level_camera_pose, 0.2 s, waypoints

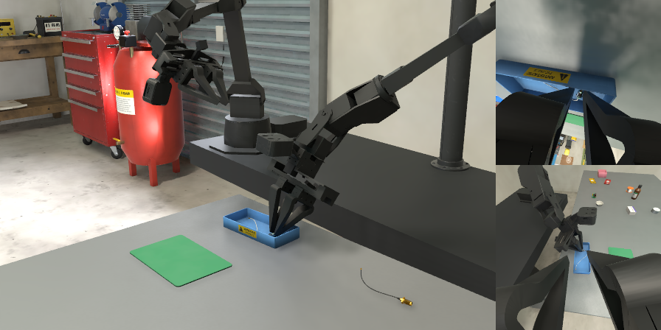R -58 185 978, 57 59 -57, -57 -22 -79, 24. L 36 383 864, -50 83 -23, 52 7 -85, 12. Camera 1250, -1 30 95, 100 3 0
R485546494557559443443478421024 L509596466450583477552507415012

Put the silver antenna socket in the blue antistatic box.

L509594466450583477552508415012
